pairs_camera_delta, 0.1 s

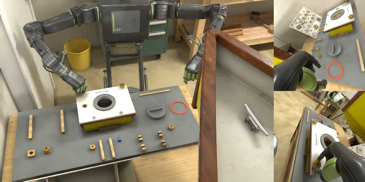R -290 2 1361, -1 71 70, 98 14 -13, 10, tips 15 30 124, 15 64 125, 7 45 62, -10 43 56, -22 42 51. L 266 -61 1355, -1 72 69, 66 -52 55, 22, tips 15 -21 124, 15 -73 125, 7 -43 74, -10 -40 66, -21 -39 60. Base. Camera 1095, 1 -71 -70

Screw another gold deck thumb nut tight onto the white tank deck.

R: position x=+1 y=+1 z=+1 rotation rx=-0.5 ry=+16.3 rz=+15.5 grip=-10 thumb thumb_x=+0 thumb_y=+13 thumb_z=-4 index index_x=+2 index_y=-12 index_z=-3 middle middle_x=+0 middle_y=+0 middle_z=+0 ring ring_x=+0 ring_y=-1 ring_z=+0 little little_x=+1 little_y=-1 little_z=+0 | L: position x=+0 y=+0 z=+0 grip=-1 thumb thumb_x=+0 thumb_y=+1 thumb_z=+0 index index_x=+0 index_y=+0 index_z=+0 middle middle_x=+0 middle_y=+0 middle_z=+0 ring ring_x=+0 ring_y=+0 ring_z=-1 little little_x=+0 little_y=+0 little_z=+0 | base forward=+0 left=+0 turn_left=+0.0
